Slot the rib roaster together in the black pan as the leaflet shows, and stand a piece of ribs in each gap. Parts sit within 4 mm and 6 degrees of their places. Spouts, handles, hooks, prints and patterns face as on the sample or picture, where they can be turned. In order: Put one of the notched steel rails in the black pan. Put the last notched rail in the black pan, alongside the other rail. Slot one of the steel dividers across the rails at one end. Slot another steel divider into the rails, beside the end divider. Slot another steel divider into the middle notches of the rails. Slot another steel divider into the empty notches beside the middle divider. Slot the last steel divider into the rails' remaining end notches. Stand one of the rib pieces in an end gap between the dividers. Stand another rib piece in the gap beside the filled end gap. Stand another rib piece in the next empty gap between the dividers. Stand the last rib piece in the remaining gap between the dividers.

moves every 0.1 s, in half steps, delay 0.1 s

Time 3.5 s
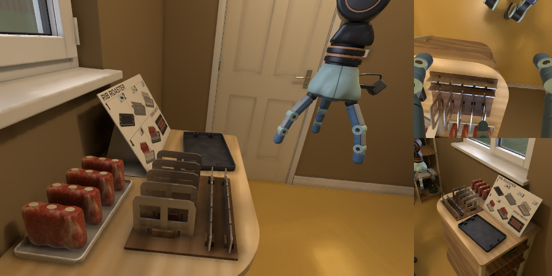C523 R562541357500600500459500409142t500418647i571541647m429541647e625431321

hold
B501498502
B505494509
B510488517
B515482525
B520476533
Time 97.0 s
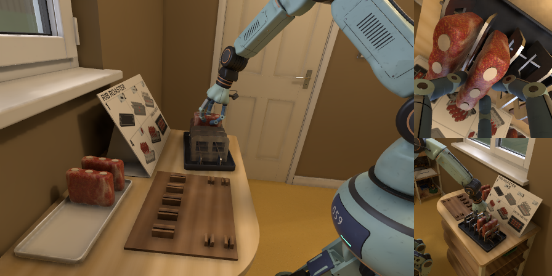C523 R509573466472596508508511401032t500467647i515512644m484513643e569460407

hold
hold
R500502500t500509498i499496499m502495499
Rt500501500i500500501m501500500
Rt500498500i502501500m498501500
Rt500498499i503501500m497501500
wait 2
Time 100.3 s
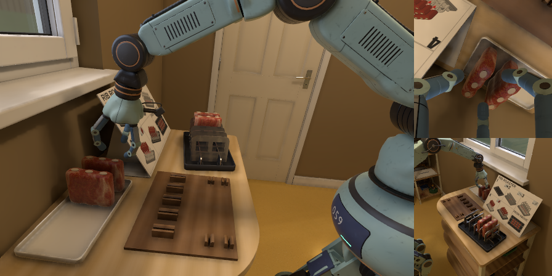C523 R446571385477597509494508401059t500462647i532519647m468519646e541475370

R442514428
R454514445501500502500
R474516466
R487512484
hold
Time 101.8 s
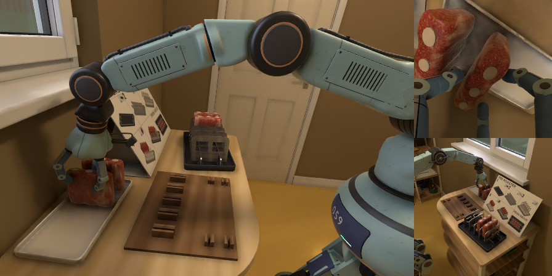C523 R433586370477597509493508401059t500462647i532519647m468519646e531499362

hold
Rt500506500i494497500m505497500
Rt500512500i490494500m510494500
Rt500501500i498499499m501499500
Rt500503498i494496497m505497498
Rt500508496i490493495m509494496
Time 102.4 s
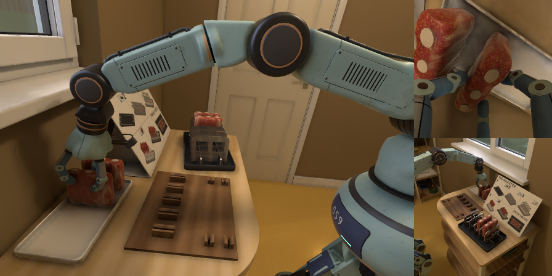C523 R433586370477597509493508401048t500467647i527516647m473516647e531499362

Rt500514495i485490493m515491493
Ri488492495m512492495
Rt500516495i490491496m510492496
R500496500t500517495i494491498m505492498
R500484500t500515496i492492497m508492497
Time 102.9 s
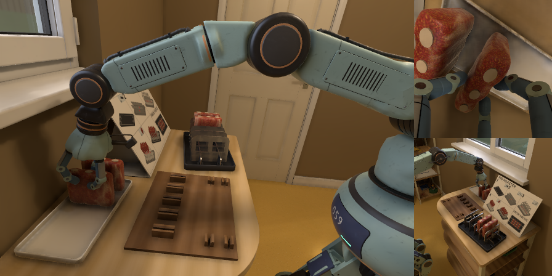C523 R433586370477597509493508401035t500468646i518514643m482514643e530499362

R503470501
R509454500
R520442499
R535428503
R549418509500498500500
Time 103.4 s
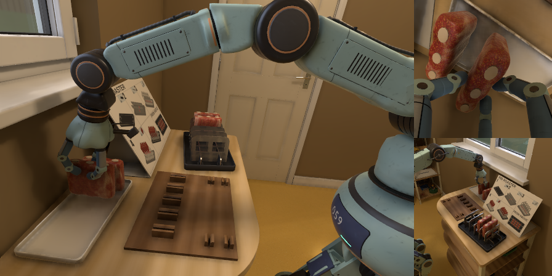C523 R435577370476597509493507401033t500468646i515513644m484514643e533491362

R559418520502496499500t500515495i495491496m504491497
R566422529502496499500
R569438544501496497500
R570450559501496497500
R569466571501496497500
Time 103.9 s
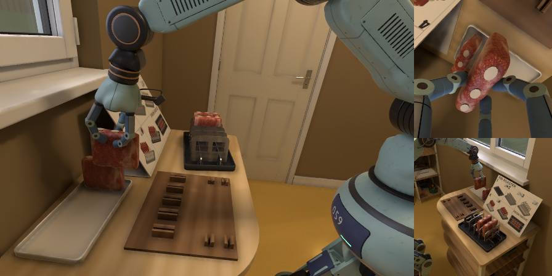C523 R451557376476597509496508400033t500468646i515513643m484514643e547465365

R568476578502496499500
R564486578502496499500
R564490582501494497500i496491497m504490497
R562496583503492496500
R560498584504490498500
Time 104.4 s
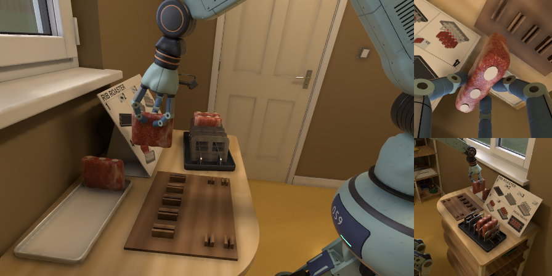C523 R470552397476597508500509400033t500468646i515513643m484514643e560452373

R560498584502492499500
R563500585501496497500
R559500582502498499500i497490497m503489497
R560500584502498499500
R560498584
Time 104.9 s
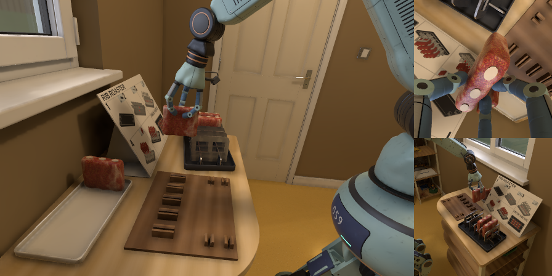C523 R487552420476597508506510401033t500468646i515513643m484513643e569448381

R561498586
R560500584502498499500
R558502580
R555504573
R547504562
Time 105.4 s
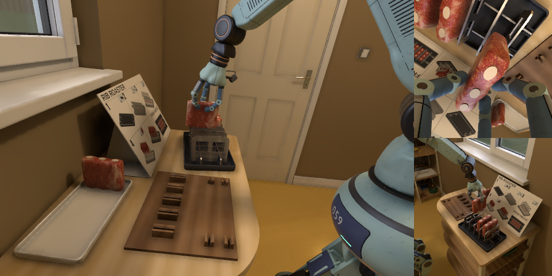C523 R504552443476597508508510401033t500468647i515513643m484513644e574447389

R532506542
R516508523
R507506510
Rt500516494i498490497m503489496
hold
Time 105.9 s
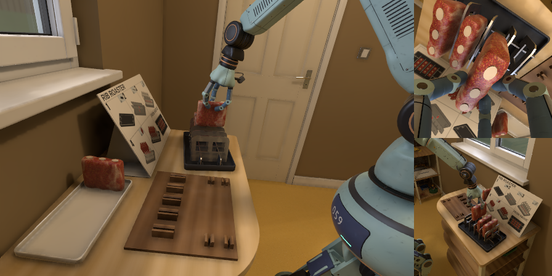C523 R511555454476597508508510401033t500467647i515513643m484513644e576448394

R499496498
hold
Rm502489497
hold
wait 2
R498508496502500499500i499491498m501489497
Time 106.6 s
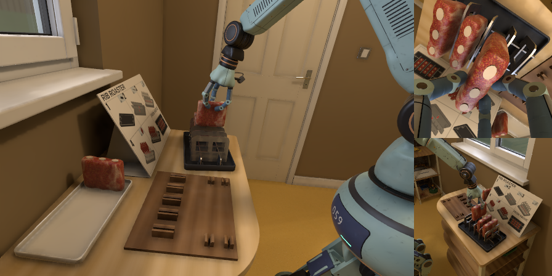C523 R511555453476597509508511401033t500467647i516512643m484513643e576448394

R496518496504502498500
R496532497
R499542498
R500550500
R500550500
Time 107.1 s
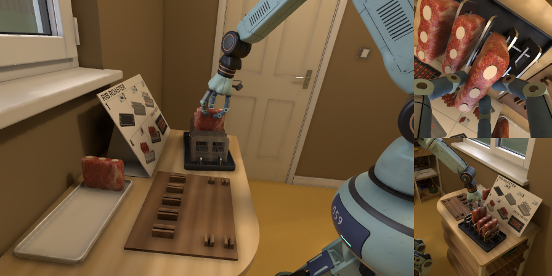C523 R511563453477597510507512401033t500467647i516512644m484512643e573450396

R502544499
R502534499500500500500
R500526500
R500518500
R500508500
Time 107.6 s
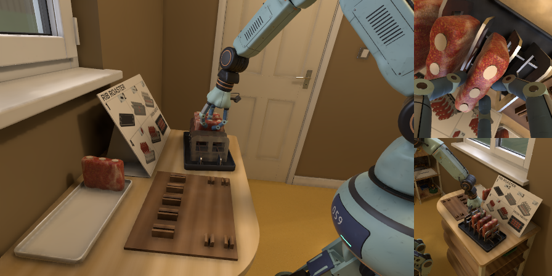C523 R511574453478597510507512401033t500467647i516512644m484512643e569455399

hold
Rt500517494i500491498m501489497
hold
R502504499t500513496i500493499m503495498
R502502499t500504499i500498500m500497500
Rt500499500i501501500m499501500
R500502500t500498500i502501500m498501500
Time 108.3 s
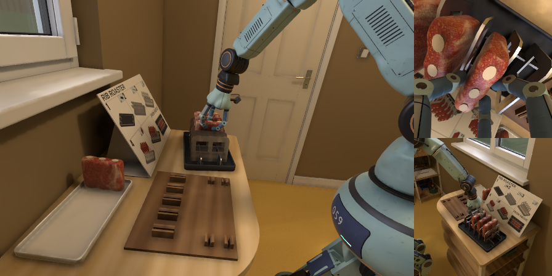C523 R511574453477597510507512401034t500466647i516512644m484513643e569455400

hold
hold
R499498498m499500500
R500484500i501500500
R500470500m499499500
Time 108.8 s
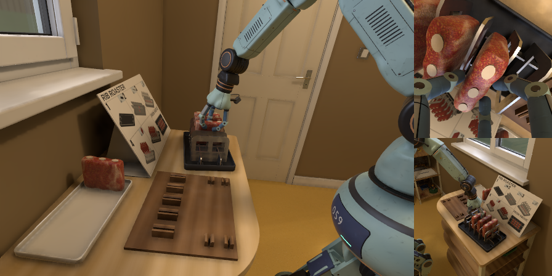C523 R511574453478597510507512401038t500463647i517514644m482514643e569455400

R500460500
R499460498t500496499i510504501m491504501
R488472490t500497500i512505502m489505502
R478484478t500499500i512505502m489505502
R459492458t500501500i508503502m492503502
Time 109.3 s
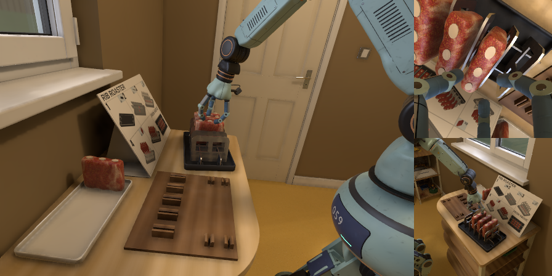C523 R509565451477597510507512401052t500461646i526517645m474517645e571452396

R445494440
R436496431500502500500i503500501
R432496427
R428498424498502501500i501500500
R429500426m499500500
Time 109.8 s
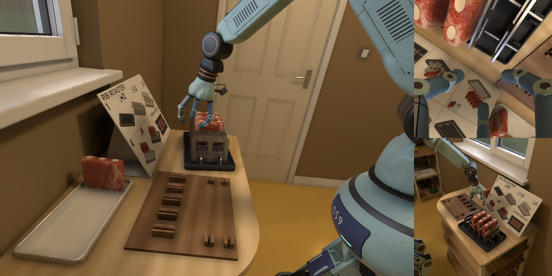C523 R493564434478597510506512401059t500462646i532519647m468519646e566452389

R431500425
R431500425498502501500
R429498426496506502500
R433500428496508502500
R431500425497508504500
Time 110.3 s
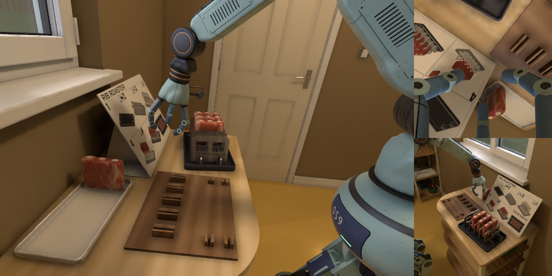C523 R473563414478597509502510401059t500462646i533519646m467519646e557457381

R429502426497508504500
R426502428498506501500
R425506430498504501500
R423512436499504503500
R422520443499504503500
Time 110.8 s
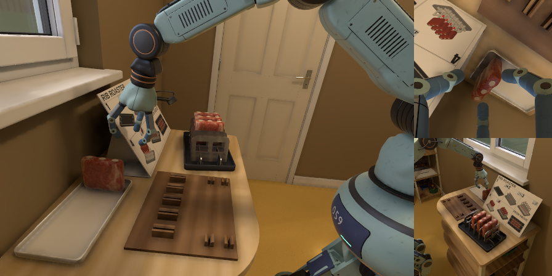C523 R453564394477597509496509400059t500462646i533519646m467519646e546468373

R422532456498504501500
R428540473498504501500
R453540490
R475532499
R489516501499500503500
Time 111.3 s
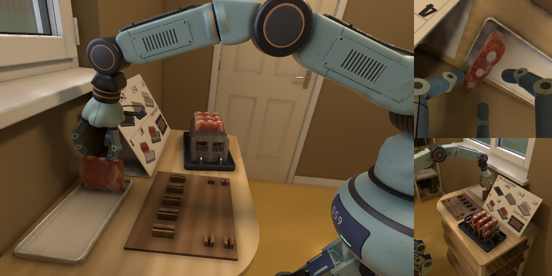C523 R436574386478597509493508401059t500462646i533519646m467519646e533491370

hold
hold
R500512500501500502500
R500526500
R500534500
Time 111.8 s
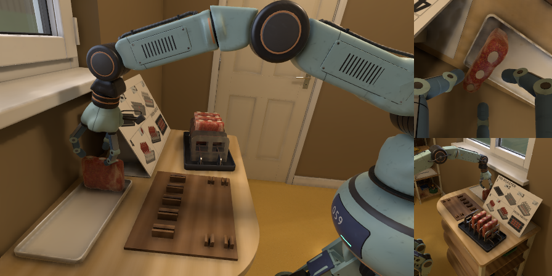C523 R435577386477597509493508401059t500462646i533519646m467519646e532494370

R500538500
R500536500
R500530500
R500516500
R500504500
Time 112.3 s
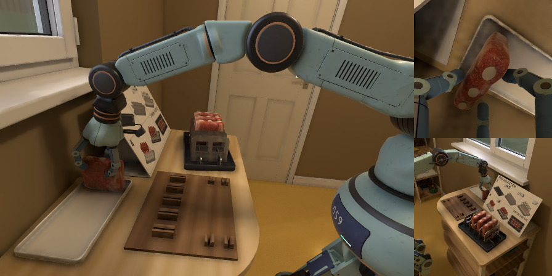C523 R435586386477597509493508401059t500462646i533519646m467519646e531498370

hold
Rt500512500i490494500m510494500
hold
Rt500502500i496498500m504498500
Rt500501498i498498498m501499498
Rt500507496i493494495m506494496
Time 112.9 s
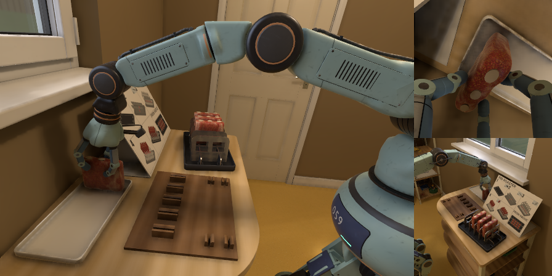C523 R435586386477597509493508401048t500466647i527517647m474516647e531498370

Rt500513495i486491493m513491494
Rm512492495
Rt500515495i489491496m512491495
R500490500t500517495i494492498m508492497
R500478500i496491499m505492498
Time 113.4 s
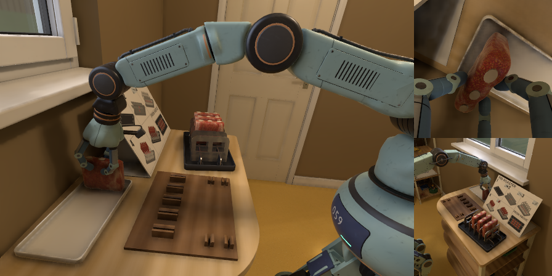C523 R435586386477597509493508401035t500468646i517514643m482514643e531498370

R506466499t500515496i492492497m507492497
R519462493i491491495
R539454489
R560444486500498500500
R578440490500496500500i495492496m506491496
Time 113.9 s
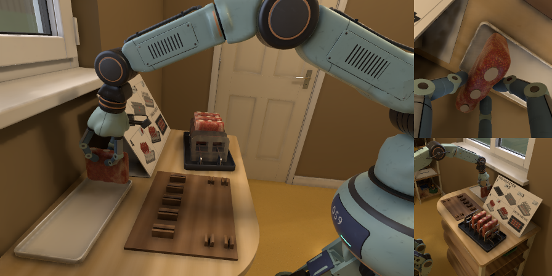C523 R441576384476597509493508401033t500468647i515514643m484514643e535487369

R588444501502496499500
R592448519502496499500
R589456536501496497500
R585464554501496497500
R581472567501494497500
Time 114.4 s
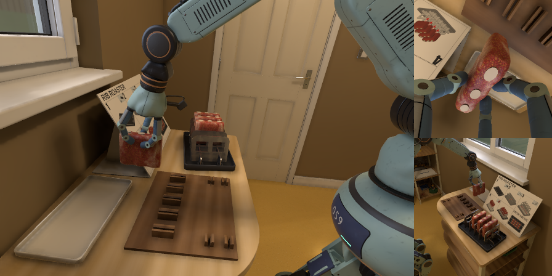C523 R464563388476597509497509400033t500468647i515514643m484514643e552460369

R574478572501492497500t500516494i496491497m505490496
R572480578503488496500
R570482581503490496500
R568484582502494499500
R568484582502496499500
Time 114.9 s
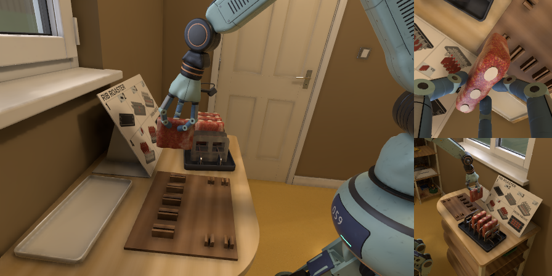C523 R485558409476597508505510401033t500468647i515514643m484514643e565449376

R569484580
R568484578501498497500
R567484580
R565488577502498499500
R558492567i496490497m504489496
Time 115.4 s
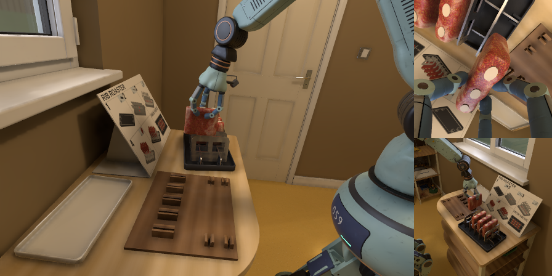C523 R504554431476597508508510401033t500468647i515513643m484514643e575444383

R547496553
R527502531
R512504514
hold
R500498500502500499500
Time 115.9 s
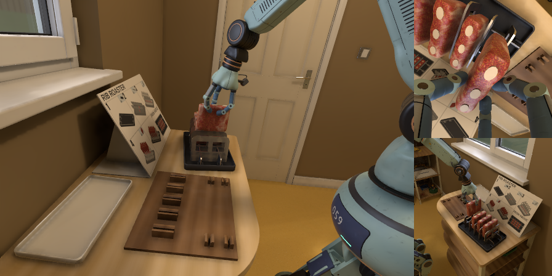C523 R513554441476597508508510401033t500468647i516513643m484514643e579443387

hold
hold
R498508501501502497500
R497520499
R497532499i497490497m503488497
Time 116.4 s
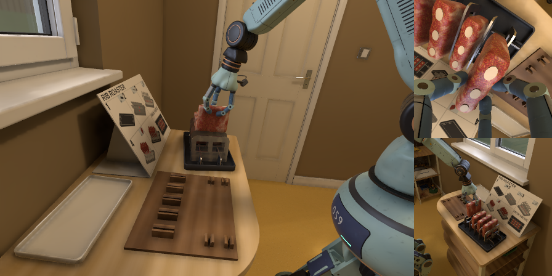C523 R512556441478597509508511401033t500468647i515513643m484514643e578444387

R499542498502500499500
R500548500
R502552499
R502546499
R500534500
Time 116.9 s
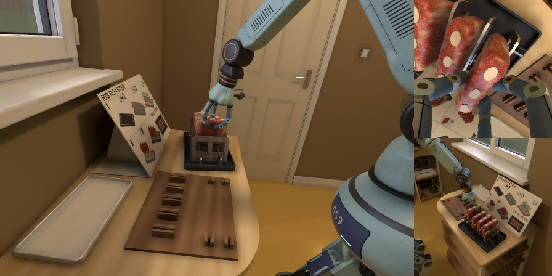C523 R512569441478597510508512401033t500468647i515513643m483513644e573448391

R500524500
R499520498
R500510500i498490497
hold
hold
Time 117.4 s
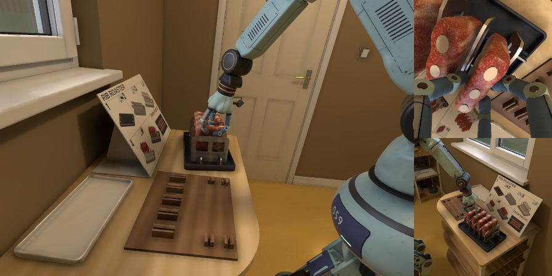C523 R512574441478597510508512401033t500468647i515513643m483513643e570451393

R502502499t500513496i499493499m503492498
Rt500504499i500498500m501497500
R500502500t500499500i501501500m499501500
Rt500498500i502501500m498501500
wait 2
R499498498
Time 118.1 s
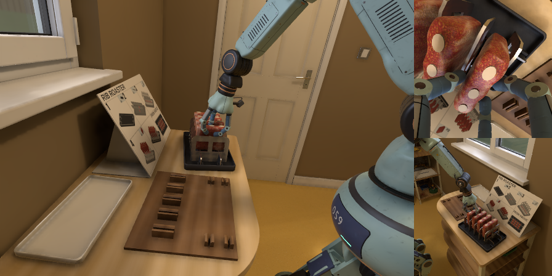C523 R512575441478597510508512401038t500464647i517514643m482514644e570451393

R500486500i501500500m499500500
R500472500
R500456500
R503442501t500501499i501499500m499499500
R516438501t500502499i505501501m496501501
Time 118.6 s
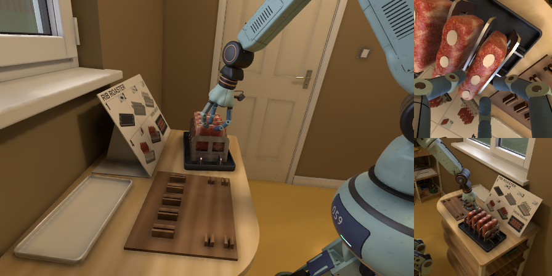C523 R512567441478597510508512401039t500465647i518515643m481514644e572449391

R533438499t500497500i512504502m489504502
R557448498t500492501i517507503m484507503
R578462499t500491500i515506502m486506502
R581470497t500494500
R571474498m495502500
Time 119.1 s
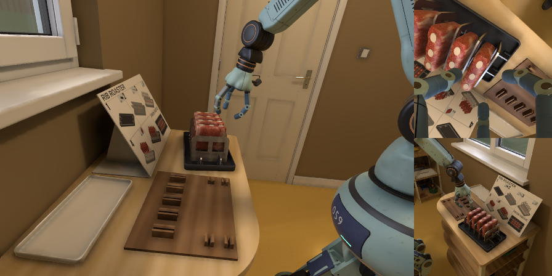C523 R526553440478597510508512401065t500458647i534520646m466520646e584440384

R554480500
R536488500
R518496500
hold
hold
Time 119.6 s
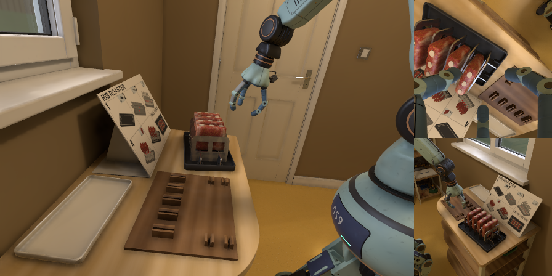C523 R537550440478597510508512401069t500457647i536521646m463521646e593435380

hold
hold
hold
hold
hold
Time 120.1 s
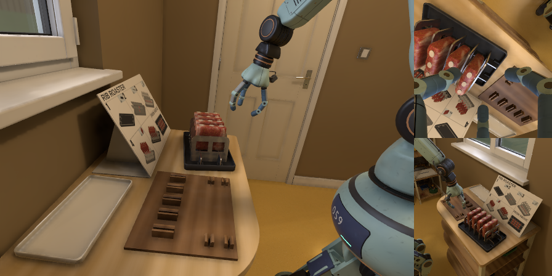C523 R537550440478597510508512401069t500457647i536521646m463522646e592435380

hold
hold
hold
hold
hold
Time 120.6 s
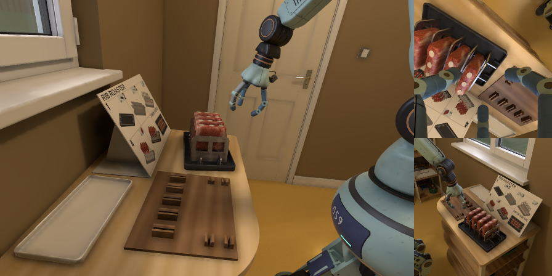C523 R537550440478597510508512401069t500457647i536521646m463522646e592435380

done
